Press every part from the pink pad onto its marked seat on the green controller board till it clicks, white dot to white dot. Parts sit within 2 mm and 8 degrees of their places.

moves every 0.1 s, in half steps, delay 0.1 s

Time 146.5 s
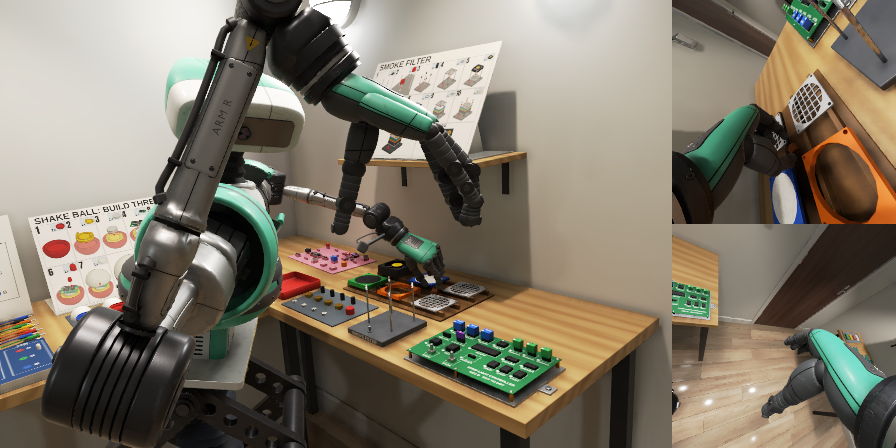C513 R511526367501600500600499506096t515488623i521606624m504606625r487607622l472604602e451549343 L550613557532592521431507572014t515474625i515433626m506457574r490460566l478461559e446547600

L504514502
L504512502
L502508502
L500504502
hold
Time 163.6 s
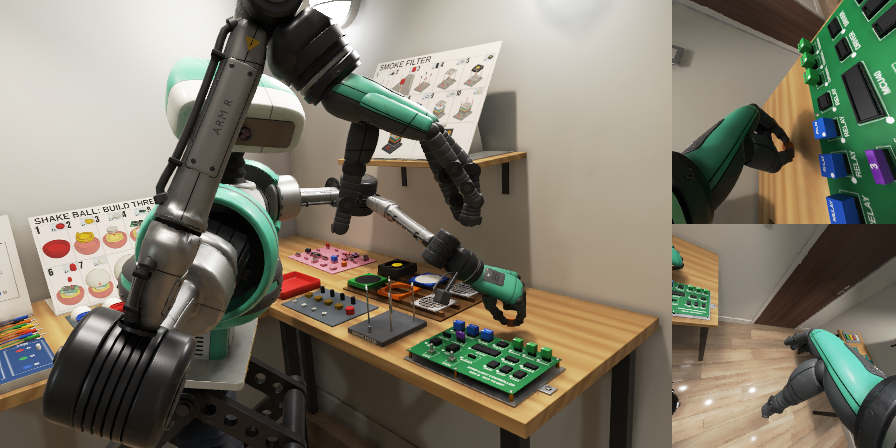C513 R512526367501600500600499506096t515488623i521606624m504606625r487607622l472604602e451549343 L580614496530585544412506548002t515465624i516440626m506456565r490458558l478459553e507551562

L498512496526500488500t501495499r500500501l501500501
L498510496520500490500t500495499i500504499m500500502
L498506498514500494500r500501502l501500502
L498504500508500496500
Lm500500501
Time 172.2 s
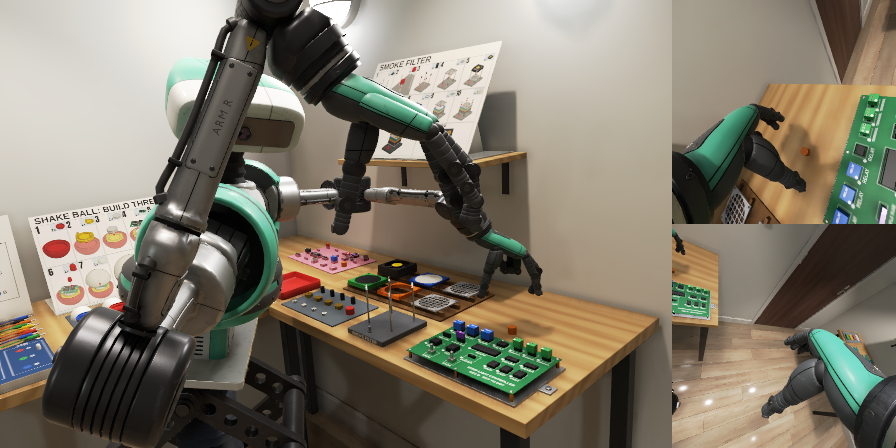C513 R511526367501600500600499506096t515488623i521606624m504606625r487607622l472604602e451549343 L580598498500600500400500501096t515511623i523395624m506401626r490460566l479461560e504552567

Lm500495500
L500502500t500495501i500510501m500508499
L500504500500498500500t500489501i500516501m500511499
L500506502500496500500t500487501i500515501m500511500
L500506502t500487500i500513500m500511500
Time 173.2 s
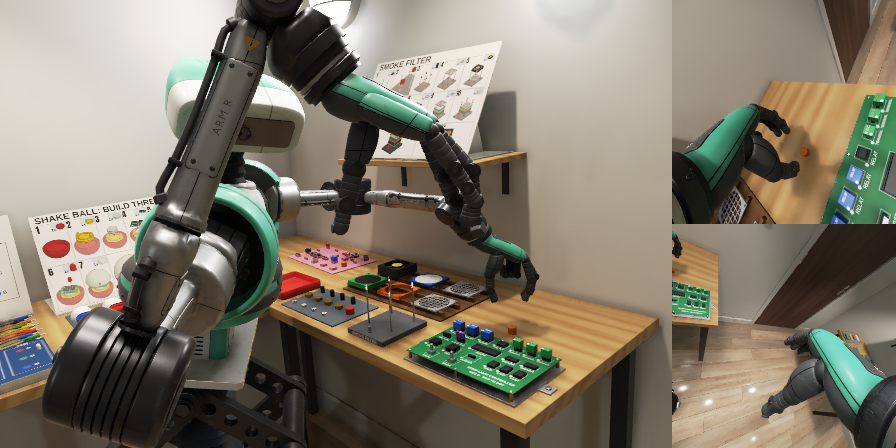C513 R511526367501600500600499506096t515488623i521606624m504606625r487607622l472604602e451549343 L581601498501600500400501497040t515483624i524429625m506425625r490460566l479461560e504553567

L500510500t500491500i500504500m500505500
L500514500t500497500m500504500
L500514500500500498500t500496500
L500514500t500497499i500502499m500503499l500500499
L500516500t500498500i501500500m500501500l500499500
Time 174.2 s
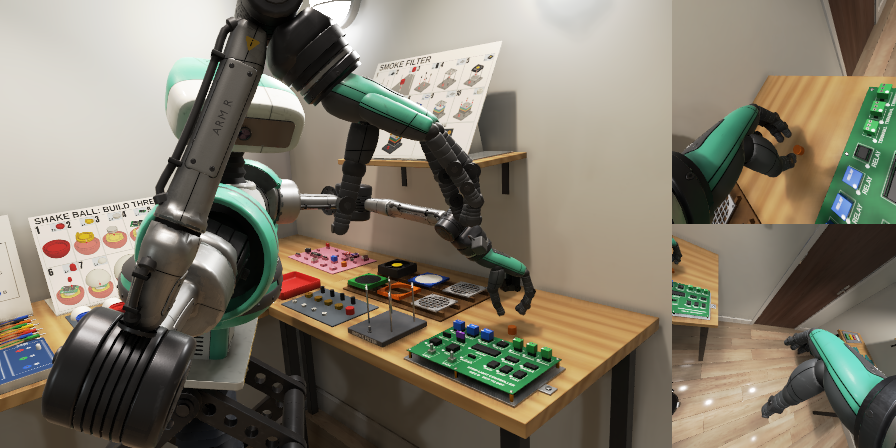C513 R511526367501600500600499506096t515488623i521606624m504606625r487607622l472604602e451549343 L581609498503600500400503495025t515473624i524433625m506433625r490460566l479460560e504557566

L500508500
L498506500
L498506500
L500506500
L500506500500500498500
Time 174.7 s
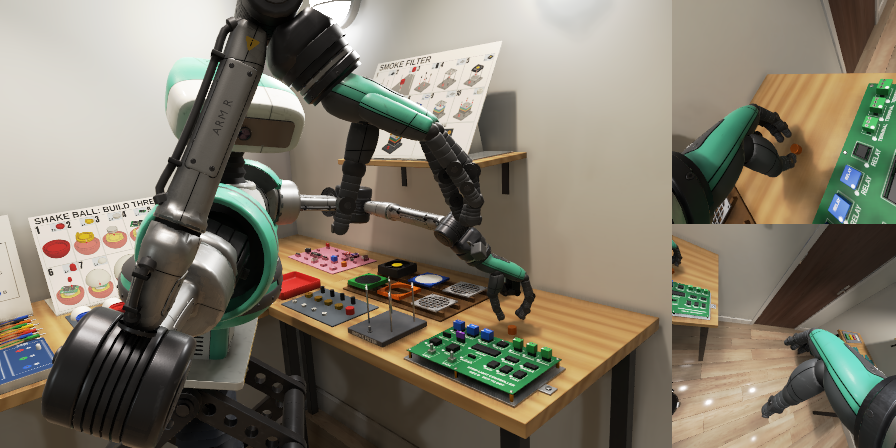C513 R511526367501600500600499506096t515488623i521606624m504606625r487607622l472604602e451549343 L581611498503600500400503494025t515473624i524433625m506433625r490460566l478461560e504558566

L500506500
L500506500
L500504500
hold
hold
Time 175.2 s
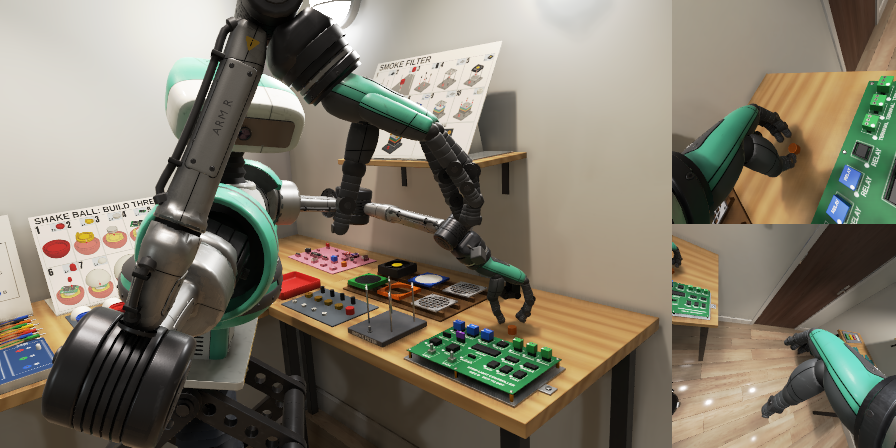C513 R511526367501600500600499506096t515488623i521606624m504606625r487607622l472604602e451549343 L581612498504600500400504495025t515473624i524433625m506433625r490460566l478461560e504559566

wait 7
L500512502
L500524502e500504498
L500524500e500502498
L500514500
L500508500
L500504500
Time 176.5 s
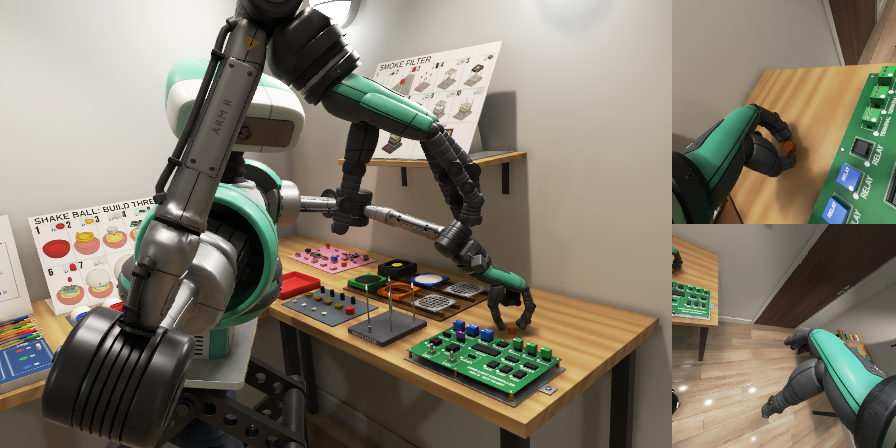C513 R512526367501600500600499506096t515488623i521606624m504606625r487607622l472604602e451549343 L581617498504600500400504495025t515473624i524433625m506433625r490460566l478461560e504560566

hold
hold
Lt500497500i500502500m500503500
Lt500495500i500504500m500505500
Lt500495500i500504500m500505500
Lt500495500i500504500m500505500
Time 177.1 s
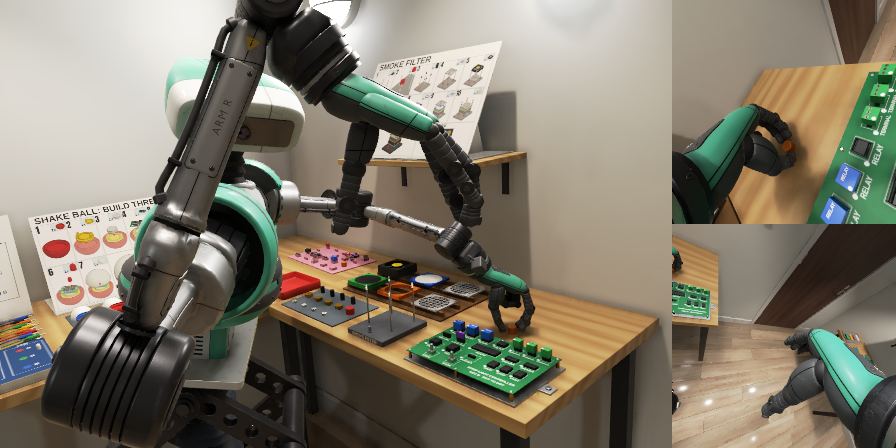C513 R511526367501600500600499506096t515488623i521606624m504606625r487607622l472604602e451549343 L581618498504600500400504495019t515470625i524436625m506437625r490460566l478461560e504560566

Lt500495500i500504500m500505500
Lt500495500i500504500m500505500
Lt500500499i500505500m500500499
Lt500496499i500501500m500502499
Lt500492497i499501499m500504498r500499498l501499498
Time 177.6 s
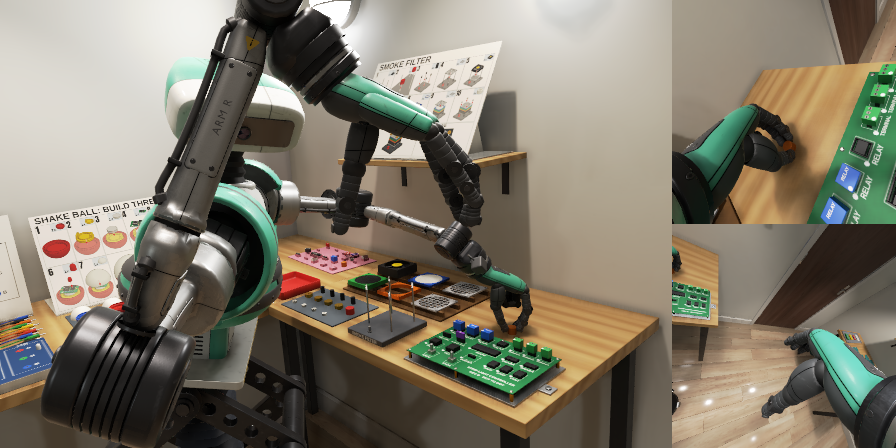C513 R511526367501600500600499506096t515488623i521606624m504606625r487607622l472604602e451549343 L581617498504600500400504495012t515468625i524441626m506440625r490460566l478461560e504560566

Lt500493498i499500499m500503499r500500497
Lr500500497l501500497
Lt500495499i500502499r500500497l500500498
Ll500500498
hold
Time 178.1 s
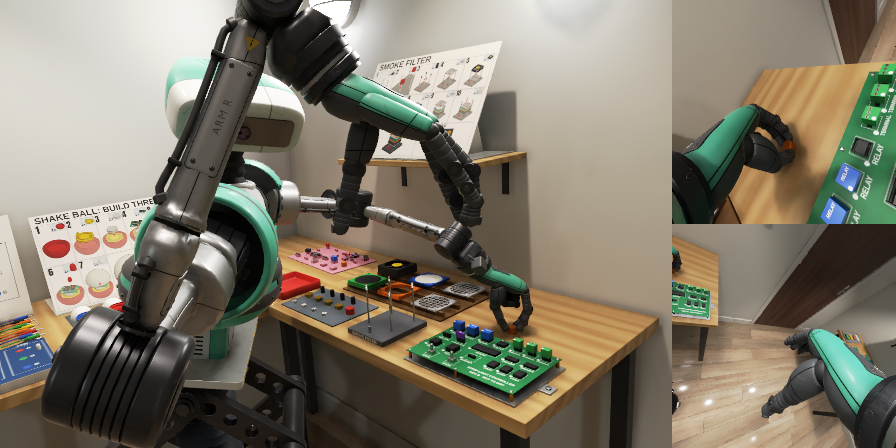C513 R511526367501600500600499506096t515488623i521606624m504606625r487607622l472604602e451549343 L581618498504600500400504495011t515466624i524439625m506440626r490460562l479461556e504560566

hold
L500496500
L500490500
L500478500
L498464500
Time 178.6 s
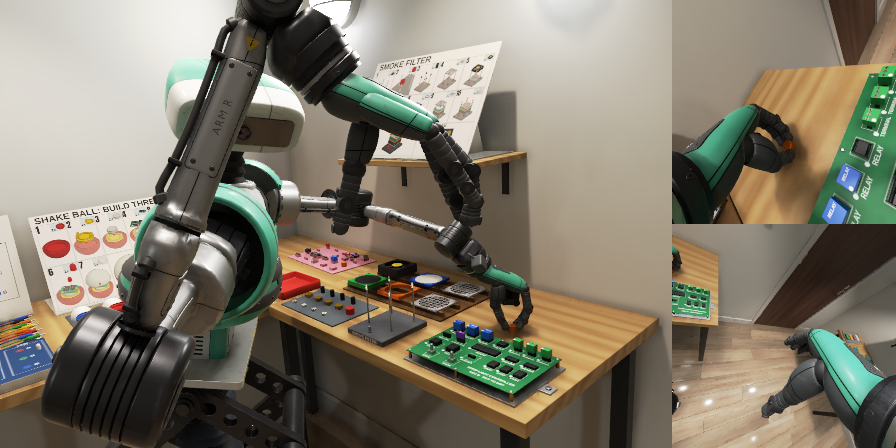C513 R512526367501600500600499506096t515488623i521606624m504606625r487607622l472604602e451549343 L581615498504600500400504495011t515466624i524439625m506440626r490460561l479461556e504559566

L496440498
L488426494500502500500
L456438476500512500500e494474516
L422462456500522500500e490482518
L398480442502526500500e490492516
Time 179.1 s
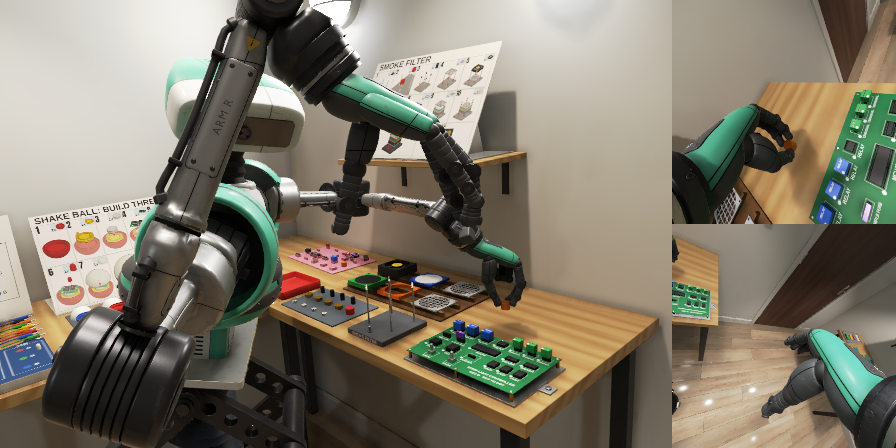C513 R512526367500600500600500506096t515488623i521606624m504606625r487607622l472604602e451549343 L572601493505600500400505503009t515464624i524439625m506442625r490460561l479461556e502554569

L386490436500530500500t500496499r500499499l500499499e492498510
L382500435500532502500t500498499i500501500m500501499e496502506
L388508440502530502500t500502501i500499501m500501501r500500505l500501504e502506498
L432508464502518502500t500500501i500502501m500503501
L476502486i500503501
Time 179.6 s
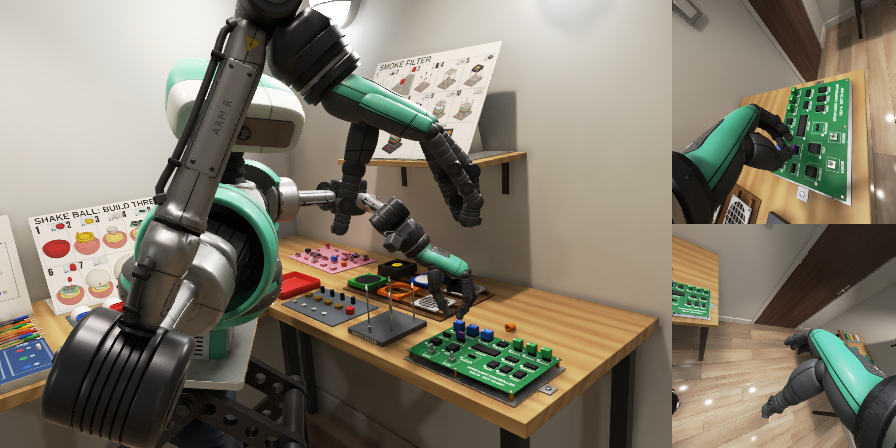C513 R511526367501600500600500506096t515488623i521606624m504606625r487607622l472604602e451549343 L545600479505600500404505527005t515462624i524441625m506444625r490460564l479461557e502554570

Lt500497500i500505500m500505500
Lt500497500i500506500
L500500500500500500500t500500501i500503500m500498500
Lt500509501i500493500m500490500
Lt500511500i500489500m500488500
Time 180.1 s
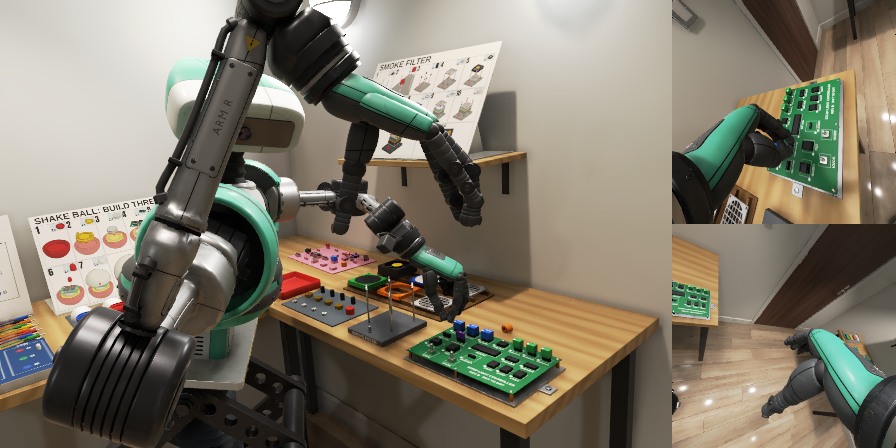C513 R511526367501600500600499506096t515488623i521606624m504606625r487607622l472604602e451549343 L544600478505600500404505528002t515462625i524445626m506444625r490459566l478461559e502554570

hold
hold
hold
hold
Lt500505500i500495500m500495500
hold
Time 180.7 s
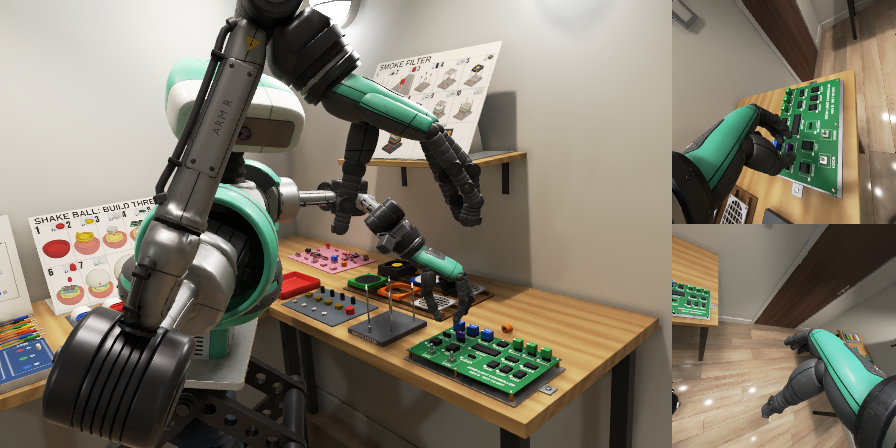C513 R511526367501600500600499506096t515488623i521606624m504606625r487607622l472604602e451549343 L544600478505600500404504528020t515471624i524436626m506436625r490459566l478461559e502554570

hold
Lt500502500
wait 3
Li500499500
Lt500506501i499492501m500505497
Lt500518502i497480502m499518483
Lt500529500i495471499m499523466
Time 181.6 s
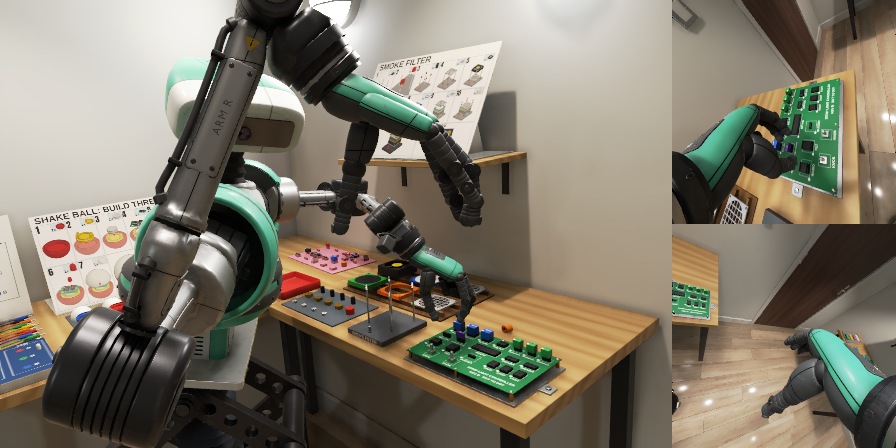C513 R511526367501600500600499506096t515488623i521606624m504606625r487607622l472604602e451549343 L544600478505600500404504528038t515483626i523421628m505440619r490459566l478461559e502554570

Lt500529497i493474496m500517460
Li494484496m501507473
Lm501501485
Lm501500493
hold
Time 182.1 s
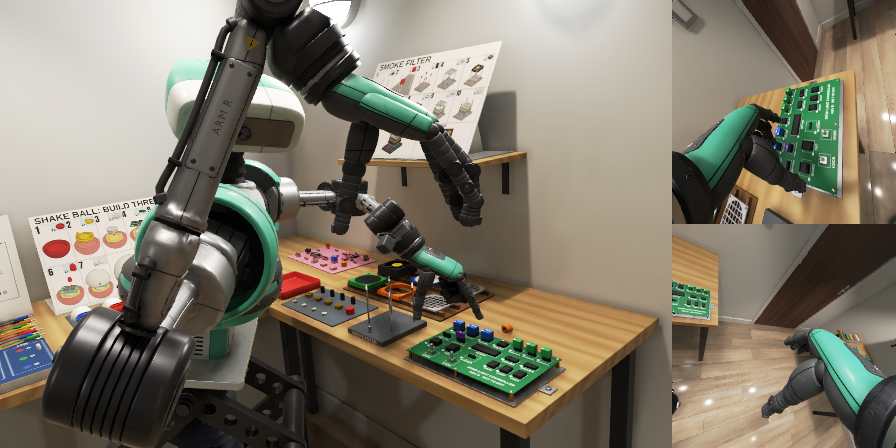C513 R511526367501600500600499506096t515488623i521606624m504606625r487607622l472604602e451549343 L544600478505600500404504528071t515512623i515394623m506456575r490459566l478461559e502554570

hold
L502498502t500489502i500511502
L504498504498502500500t500483502i500517502
L508498506498506502500t500484501i500515501
L512498508496508504500t500489500i500511500
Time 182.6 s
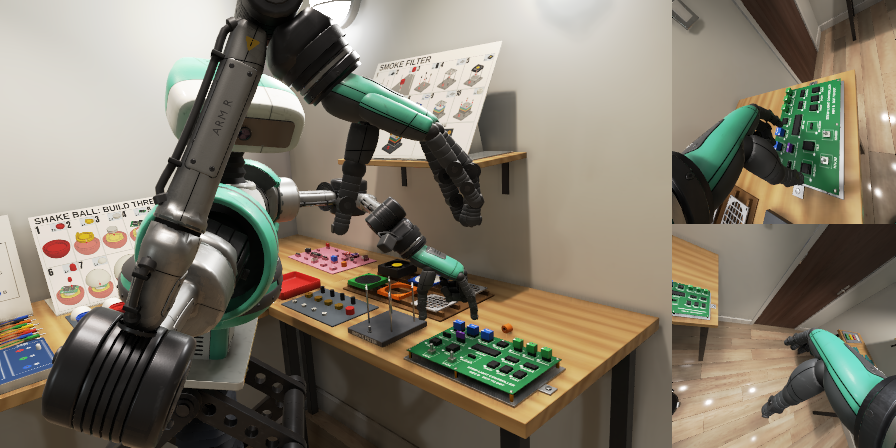C513 R511526367501600500600499506096t515488623i521606624m504606625r487607622l472604602e451549343 L545600479504600499405504530048t515497625i515410626m506457574r490459566l478461559e501554571

L518498512494510504500t500489500i500511500
L520498514494512504500t500486500i500511500
L524496516494514506500t500488500i500512500
L528496518492516506500t500491500i500512500
L532498520490518506500t500493500i500506500
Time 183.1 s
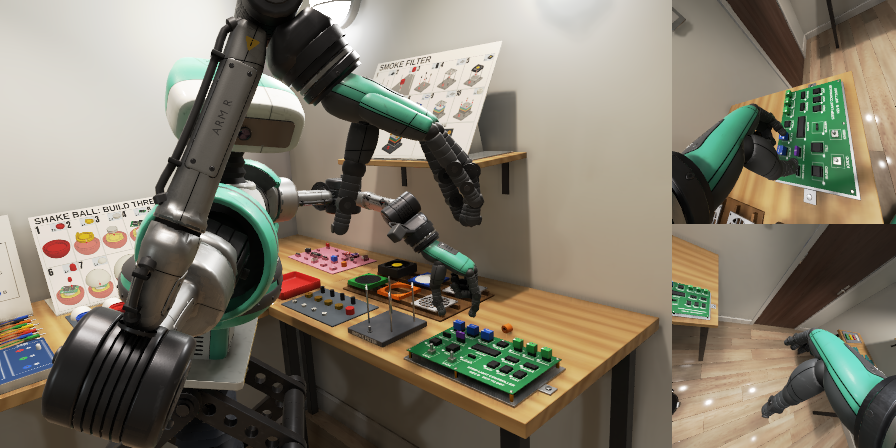C513 R511526367501600500600499506096t515488623i521606624m504606625r487607622l472604602e451549343 L551599482498600493409501541022t515479625i515428626m506457574r490459566l478461559e497554575

L534500522488520508500t500498500i500504500
L538500524488522508500
L538502526488522508500t500496499i500507499m500500499r500500499l500500499
L540504526488522508500t500498500i500501500m499500500r500501500l501500500
L542504526488522508500i500499500m500500501r500500501
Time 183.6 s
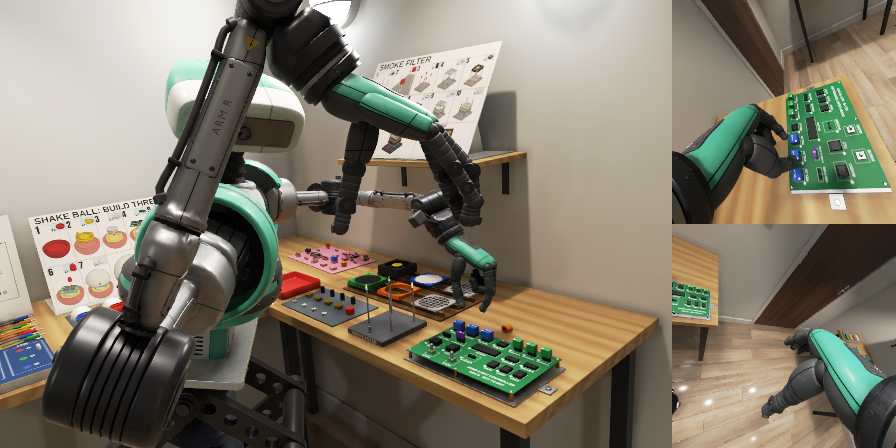C513 R511526367501600500600499506096t515488623i521606624m504606625r487607622l472604602e451549343 L561600488488598484419500558013t515474624i515435625m506457574r490460565l479461559e495555578

L542508526488524508500m500500501r500500501l500500501
L542512524488524508500e516512480
L542514524488524508500
L540514524488522508500
L538516524490522508500
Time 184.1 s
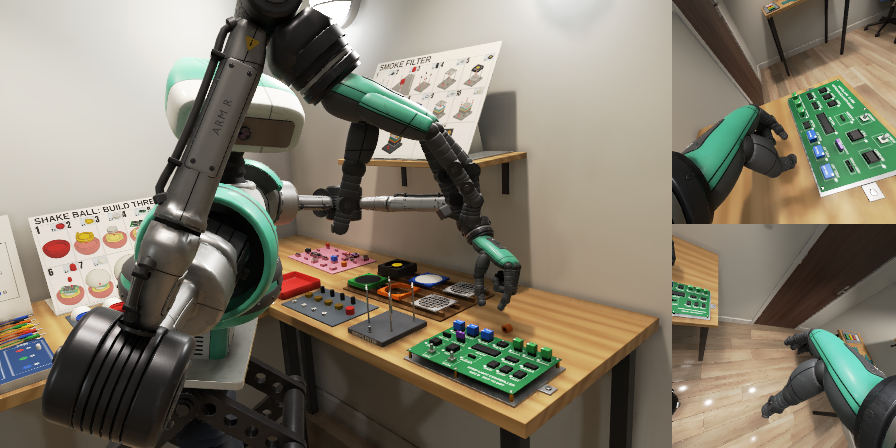C513 R511526367501600500600499506096t515488623i521606624m504606625r487607622l472604602e451549343 L571603494477595478432501573015t515475625i515432625m506457575r490460566l478461560e498558573

L536518522490522506500
L534518520490518506500
L530516518492516506500
L528514516494516504500
L524512514494514504500
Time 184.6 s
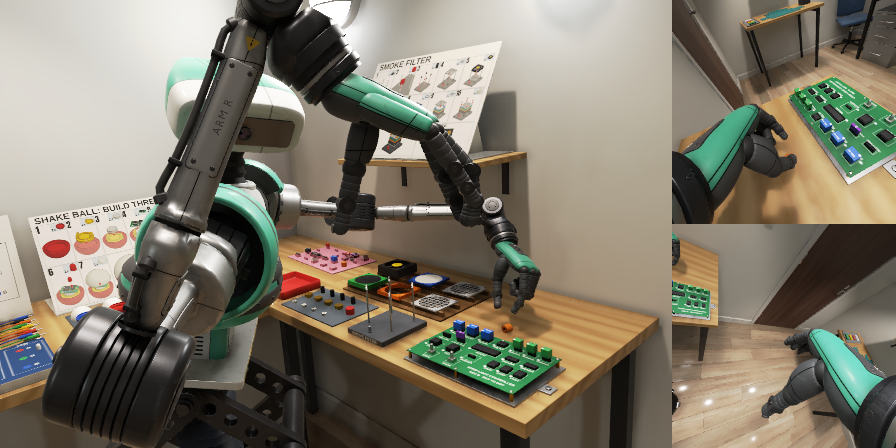C513 R512526367501600500600499506096t515488623i521606624m504606625r487607622l472604602e451549343 L581607500465590474448504585015t515475625i515432625m506457575r490460566l478461560e507563557

L518510512496510504500
L514508510496508502500
L510506506498506502500
L506504502
hold
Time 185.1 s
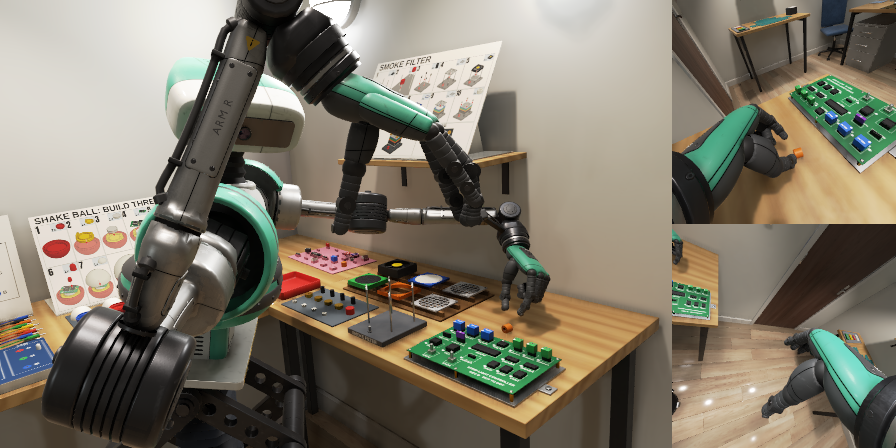C513 R512526367501600500600499506096t515488623i521606624m504606625r487607622l472604602e451549343 L584610502461588474453506588015t515475625i515432625m506457575r490460566l478461560e512561545

L500498502500500500500
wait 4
L500500500
hold
hold
L498506498
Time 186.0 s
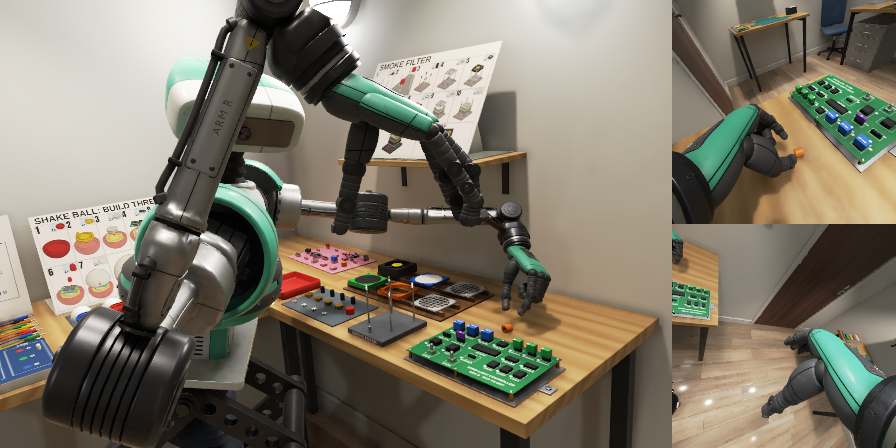C513 R511526367501600500600499506096t515488623i521606624m504606625r487607622l472604602e451549343 L584610502461588474453506588015t515475625i515432625m506457575r490460566l478461560e512561545

L494514496
L492518498
L490520498
L490520498
L492518498
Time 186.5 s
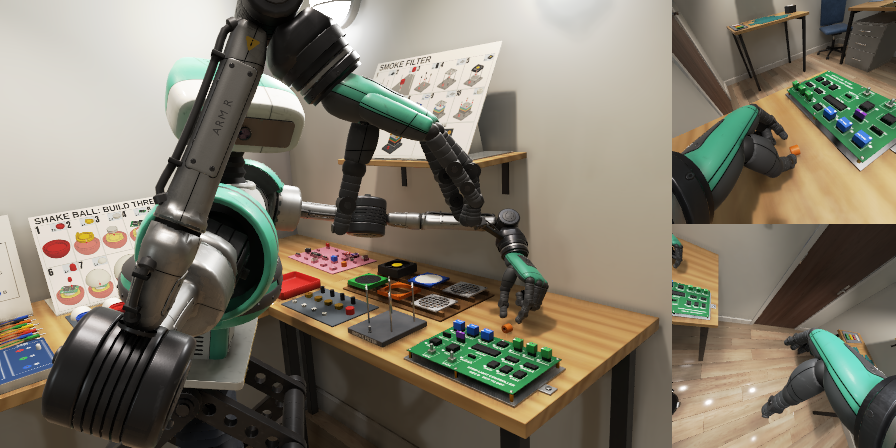C513 R512526367501600500600499506096t515488623i521606624m504606625r487607622l472604602e451549343 L582614501461588474454506588015t515475625i515432625m506457575r490460566l478461560e511563547

L492516498
L494514498
L496510498
L496508500
hold
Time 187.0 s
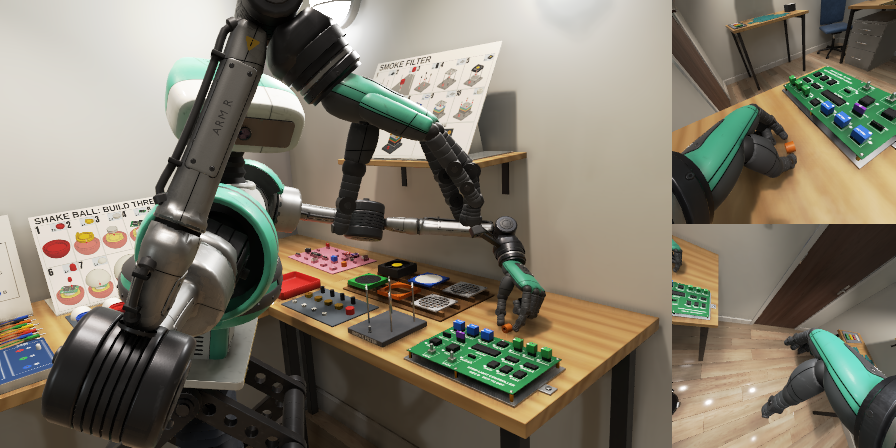C513 R511526367501600500600499506096t515488623i521606624m504606625r487607622l472604602e451549343 L581618501461588474453506588015t515475625i515432625m506457575r490460566l478461560e510566549

hold
Lt500496500i500503500
Lt500494500i500505500
Lt500494500i500505500
Lt500495500i500506500
Lt500495500i500506500
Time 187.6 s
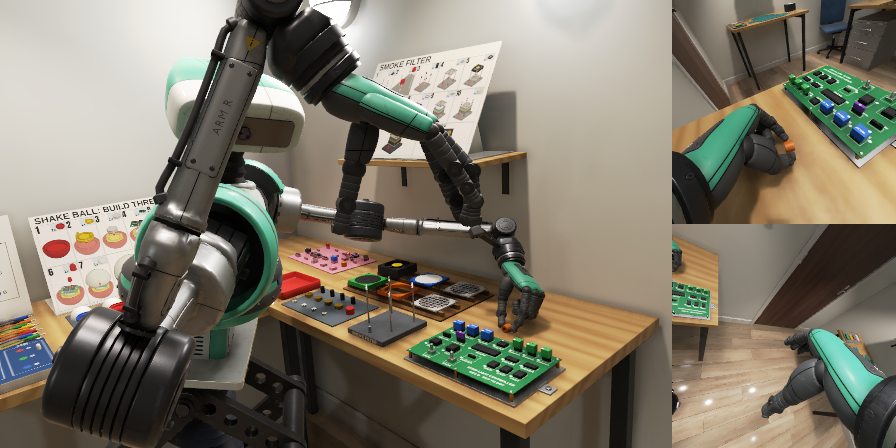C513 R511526367501600500600499506096t515488623i521606624m504606625r487607622l472604602e451549343 L580618501461588474453506588008t515470625i515437626m506457574r490460566l478461560e510566549

Lt500495500i500504500
Lt500496498i501504498m500500499r500500499
Lt501492497i502508497m500500497r500500497l501500497
Li501508497
Lt501491498i501508498m500500497r500500497
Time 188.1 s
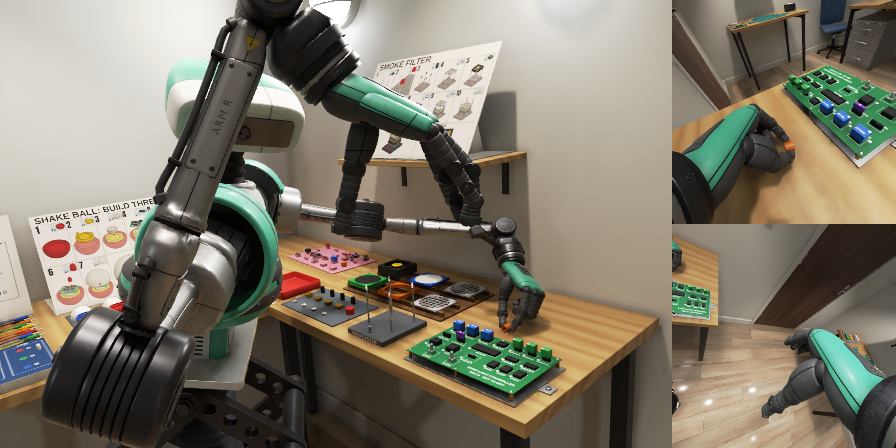C513 R511526367501600500600499506096t515488623i521606624m504606625r487607622l472604602e451549343 L580618501461588474453506588004t515467624i516440625m506456573r490460565l479461559e510566549

Lm500500497r500500497l501500497
Lm500500497r500500497
hold
Lt501492498m500500497r500499497l500499498
L500496500
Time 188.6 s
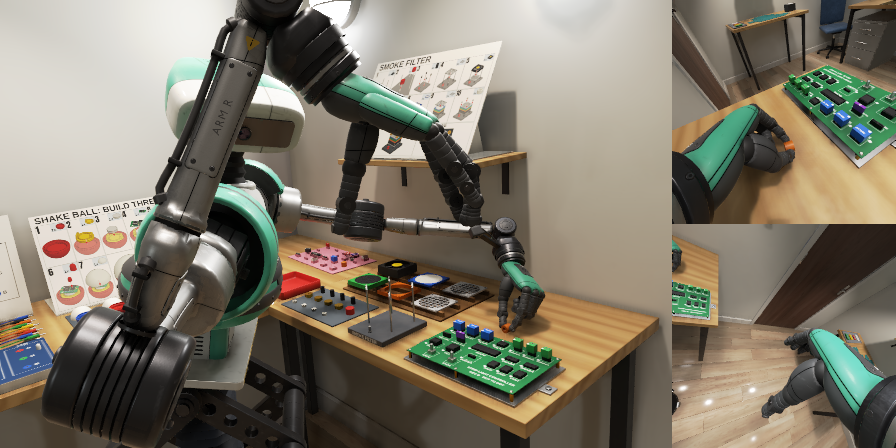C513 R511526367501600500600499506096t515488623i521606624m504606625r487607622l472604602e451549343 L580618501461588474453506588004t515467625i516440626m506456569r491460560l479461554e510566549

L500490500m500500497
L500484500502500496500
L498482498504498494500m500499498r499499499l500499499
L498486496508498488500e488490538
L500490496512496482500
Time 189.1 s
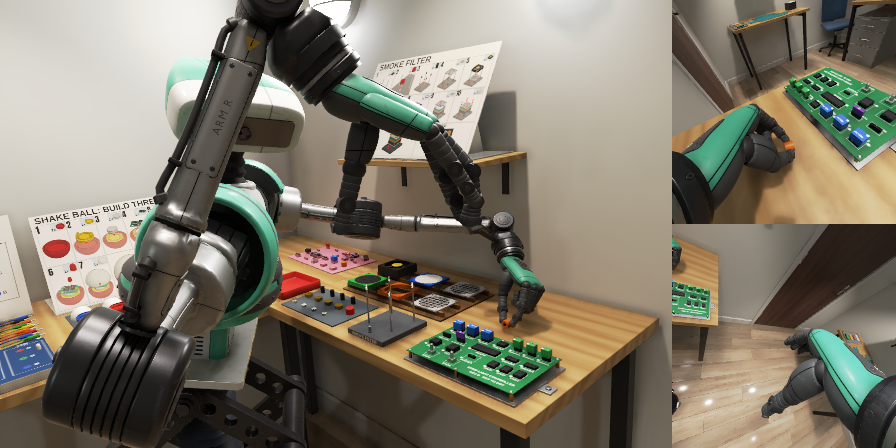C513 R512526367501600500600499506096t515488623i521606624m504606625r487607622l472604602e451549343 L581615501466591477453505588004t515467625i516440626m507455565r490458558l479459552e508565554

L498490494516494476500
L498488490518494470500
L498490490522494464500
L498492490524494462500
L498494488526492460500
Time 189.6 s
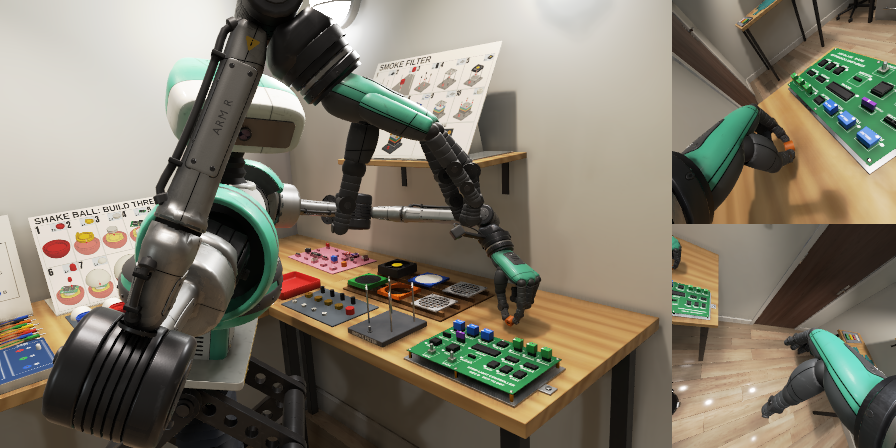C513 R511526367501600500600499506096t515488623i521606624m504606625r487607622l472604602e451549343 L582613499495600494449503586004t515467625i516440626m507455564r490458558l479459552e502562567

L500496488528492456500
L498500486528492456500
L498504486528492456500
L500508488528494458500
L502510490526494460500
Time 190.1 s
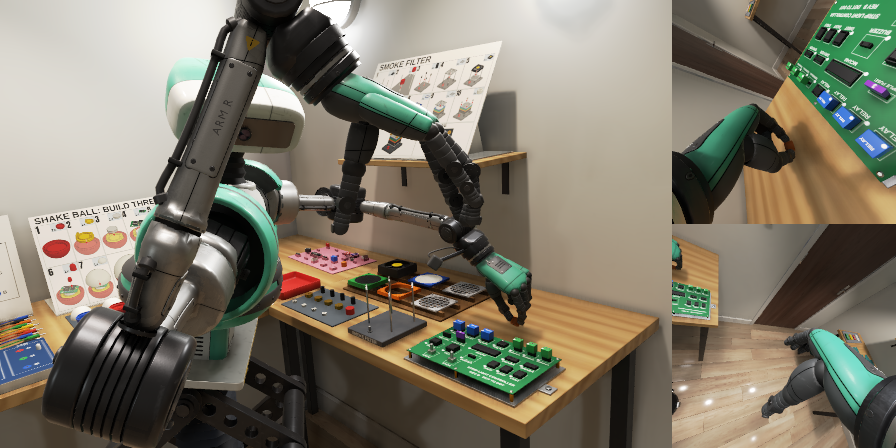C513 R511526367501600500600499506096t515488623i521606624m504606625r487607622l472604602e451549343 L583613497531593518445503583004t515467625i516440626m507455564r490458558l479459552e500558571

L502510490524494462500e502516490
L500512490522494466500e504518488
L500508492518494472500
L500508494514496478500
L502504498510496484500
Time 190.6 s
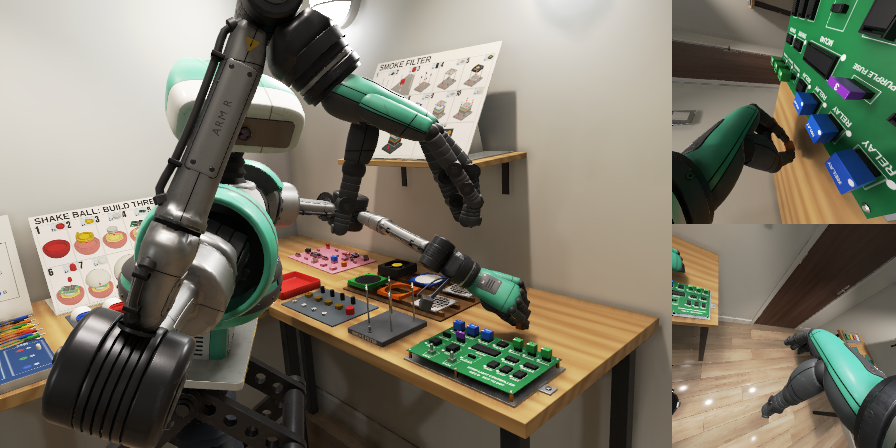C513 R511526367501600500600499506096t515488623i521606624m504606625r487607622l472604602e451549343 L584615495556575536441504581004t515467625i516440626m507455564r490458558l479459552e501563569

L502504498506498490500
hold
L500500500502500498500
hold
hold
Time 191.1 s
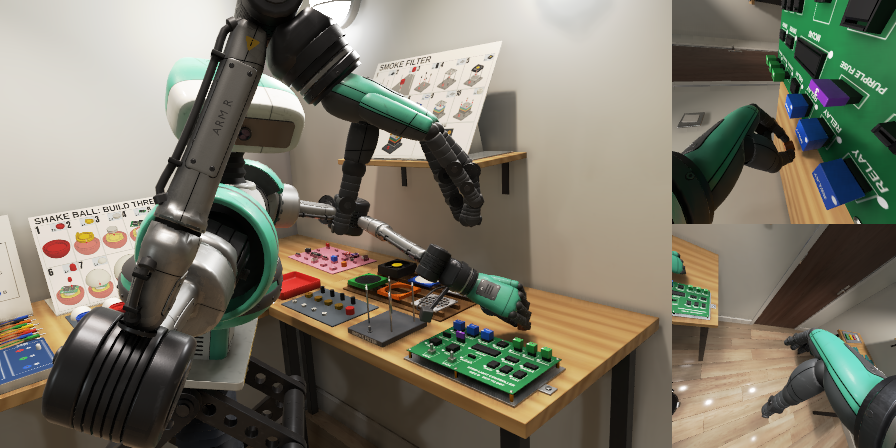C513 R511526367501600500600499506096t515488623i521606624m504606625r487607622l472604602e451549343 L584616495560569540441505580004t515467625i516440626m507455564r490458558l479459552e501565568

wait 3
L500500500
L500502500
L498504500
L498504500
L500504500
L500504500
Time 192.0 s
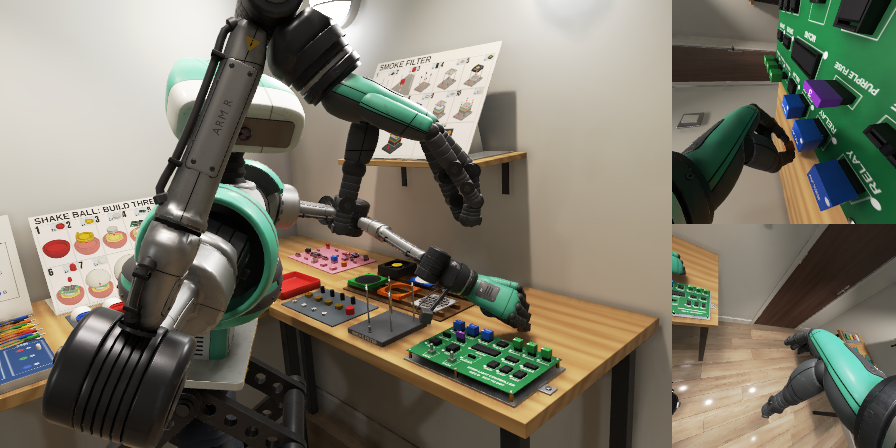C513 R511526367501600500600499506096t515488623i521606624m504606625r487607622l472604602e451549343 L584617495560569540441505580004t515467625i516440626m507455564r490458558l479459552e501566567

L500504500
L500504500
L500504500
L500504502
L500504502
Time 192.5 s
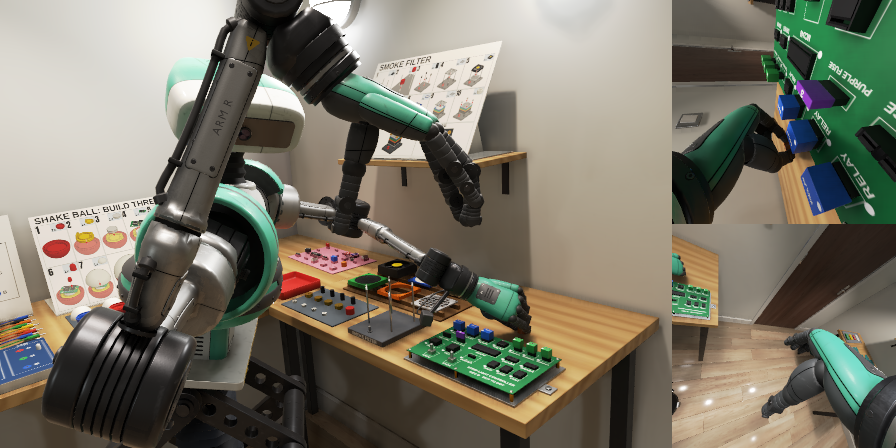C513 R511526367501600500600499506096t515488623i521606624m504606625r487607622l472604602e451549343 L584618495560569540441505580004t515467625i516440626m507455564r490458558l479459552e501566567

L500504500
L498504500
L498504500
hold
L500498500
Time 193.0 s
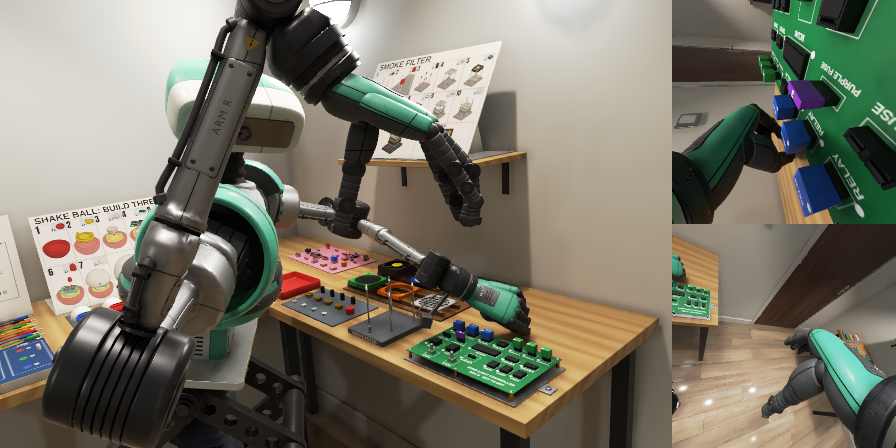C513 R511526367501600500600499506096t515488623i521606624m504606625r487607622l472604602e451549343 L584619494560569540441505580004t515467625i516440626m507455564r490458558l479459552e501567567

hold
hold
hold
hold
hold
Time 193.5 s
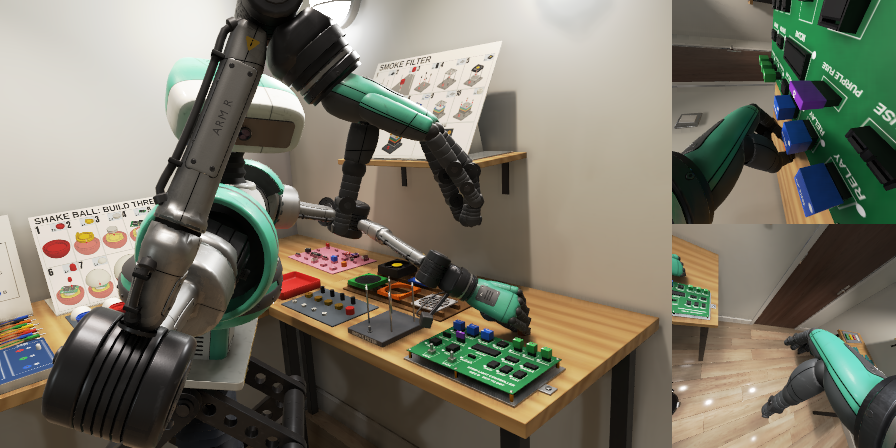C513 R511526367501600500600499506096t515488623i521606624m504606625r487607622l472604602e451549343 L584619495560569540441505580004t515467625i516440626m507455564r490458558l479459552e501567567

Lt502494498i501506498
Lt500498499i500502499
Lt500501500i500499500
Li500499500
Lt500502500i500498500
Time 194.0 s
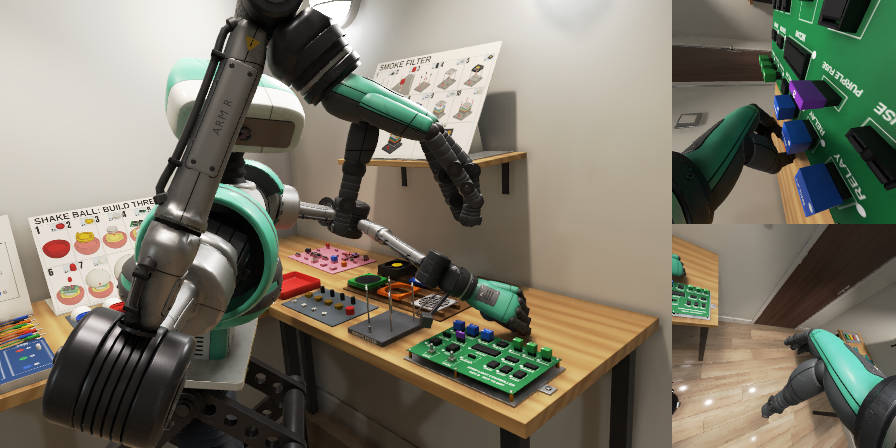C513 R511526367501600500600499506096t515488623i521606624m504606625r487607622l472604602e451549343 L584619495560569540441505580006t515468625i516438626m507455564r490458558l479459552e501567567

Lt500502500i500498500
Lt500502500
Lt500501500m500500502r500500502l500501502
Lt500501500i499499500m500503504r500500504l500501504
Lt500505500i499495500m500502505r500501503l500501503
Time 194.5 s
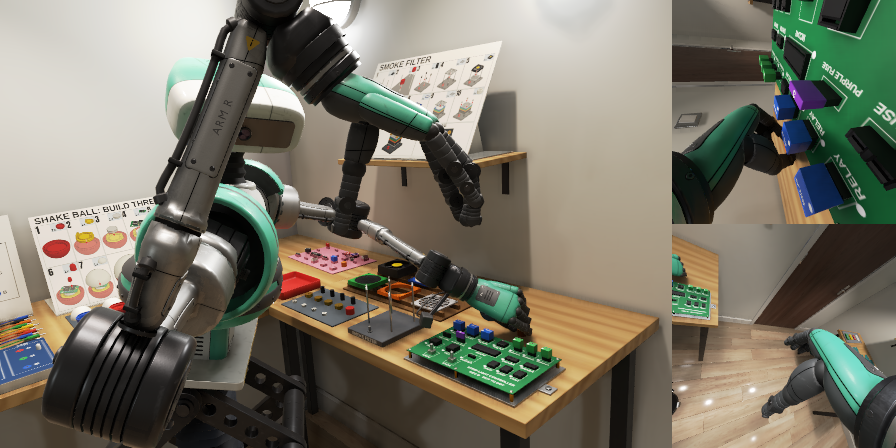C513 R511526367501600500600499506096t515488623i521606624m504606625r487607622l472604602e451549343 L584619495560569540441505580009t515470625i516436626m507456566r490459559l478460553e501567567

Lm500500503r500500502
Lt500503500m500500502r500500502l500500502
Lm500501503r500500502
Lm500501503r500500502
L500498500r500500502l501500502
L498494498m500499502r500500502
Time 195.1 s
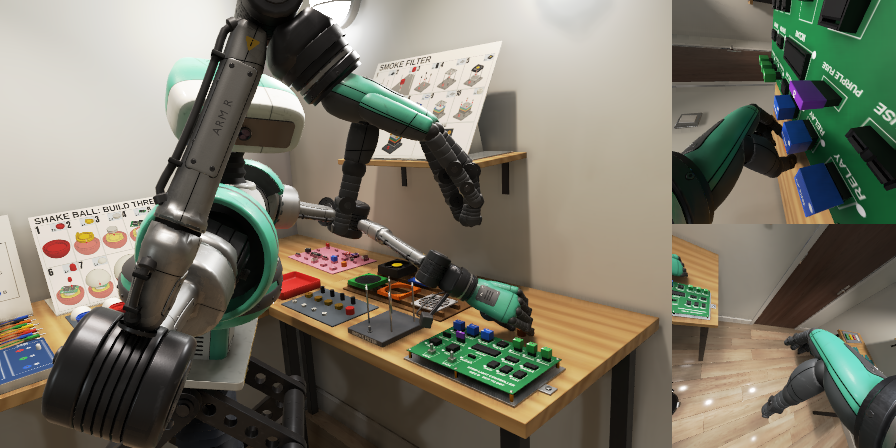C513 R511526367501600500600499506096t515488623i521606624m504606625r487607622l472604602e451549343 L584619495560569540441505580015t515475625i515431626m507458572r490459564l478460558e501567567

L494490496
L490488494r500501501
L486486492m499499501r500501501l500501501
L486482492
L488480494
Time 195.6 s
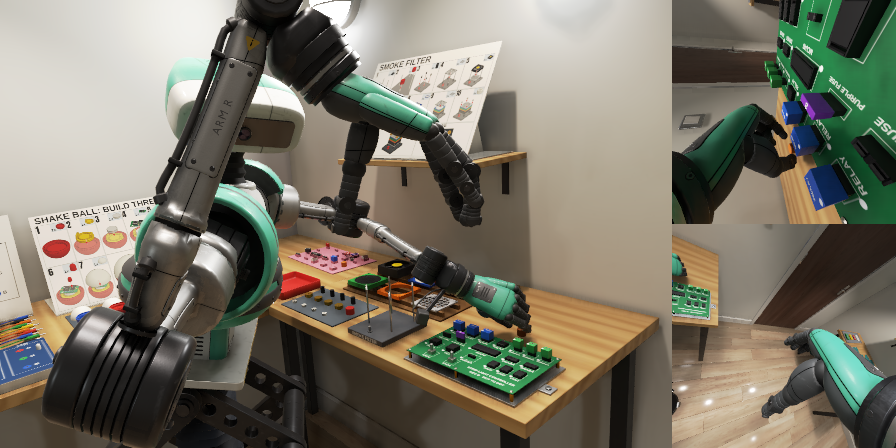C513 R511526367501600500600499506096t515488623i521606624m504606625r487607622l472604602e451549343 L582616493560569540441505580016t515475625i515431626m506457574r490460566l479461560e501566567

L494486496496500504500
L502492500492500510500t500499500i500502500
L506494504486500518500
L508494506480500526500
L512494508474502534500
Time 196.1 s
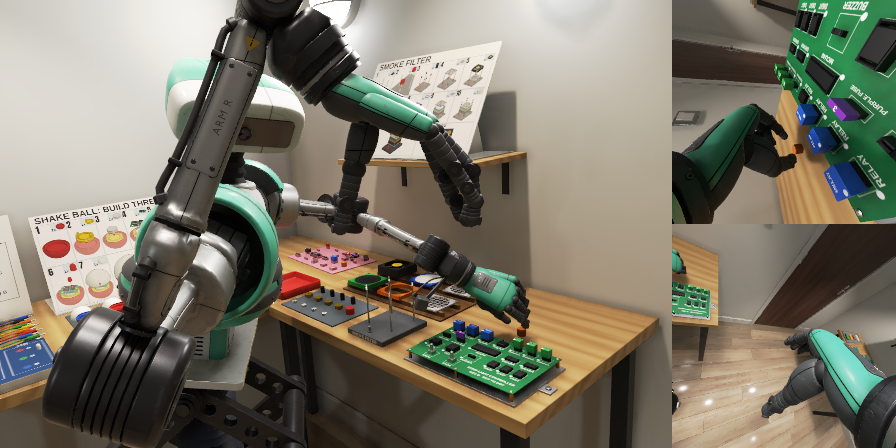C513 R511526367501600500600499506096t515488623i521606624m504606625r487607622l472604602e451549343 L581613493550580533440505580014t515474625i515432626m506457574r490460566l478461560e501563569

L514494510468502540500
L514492510466500542500
L514492508466500540500
L514494508468500536500
L510496506472500532500
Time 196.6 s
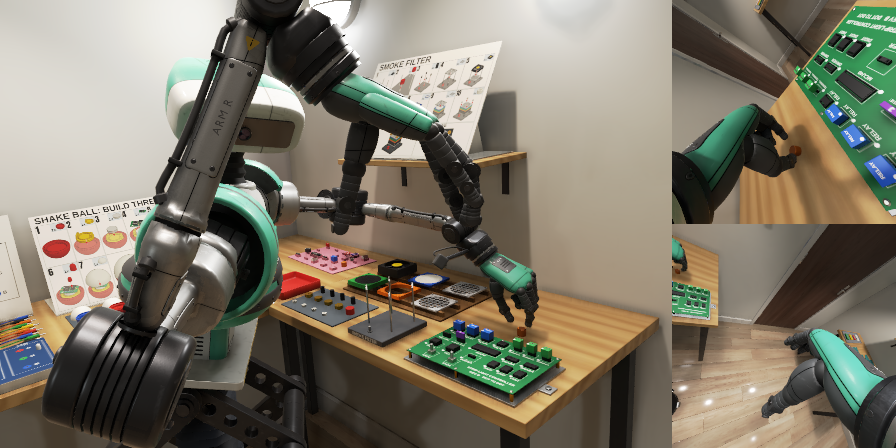C513 R511526367501600500600499506096t515488623i521606624m504606625r487607622l472604602e451549343 L584612494517598506438506579014t515474625i515433626m506457574r490460566l478461560e501560569

L506496504480502524500
L504498504488502516500
L502500502494500508500
L500500500
hold
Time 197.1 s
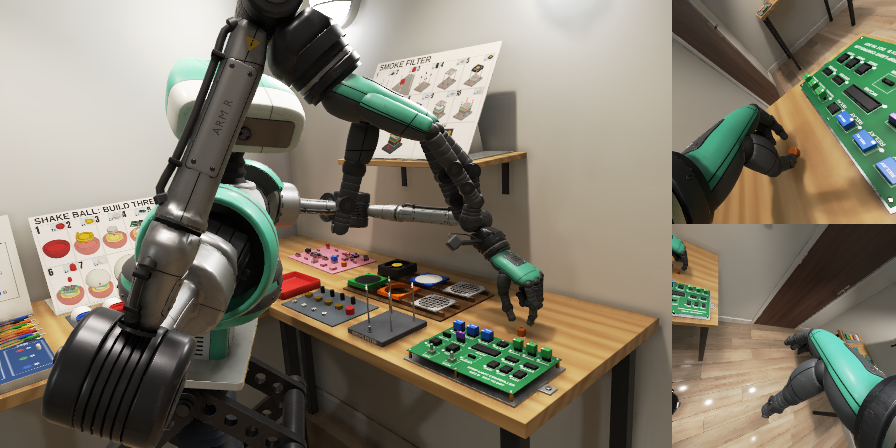C513 R512526367501600500600499506096t515488623i521606624m504606625r487607622l472604602e451549343 L585612494504600495438506578014t515474625i515433626m506457574r490460566l478461560e502562567

hold
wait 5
L502508506t500499500e500496502
L504516508
L504518506
L500516502
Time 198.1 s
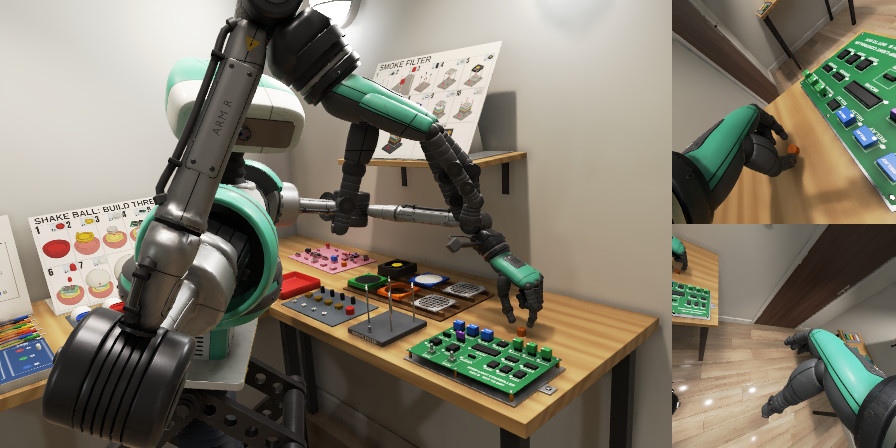C513 R511526367501600500600499506096t515488623i521606624m504606625r487607622l472604602e451549343 L585614496504600495438506578013t515473625i515433626m506457574r490460566l478461560e502562567

L498514500
L500512500
L500508500
L500504500
hold
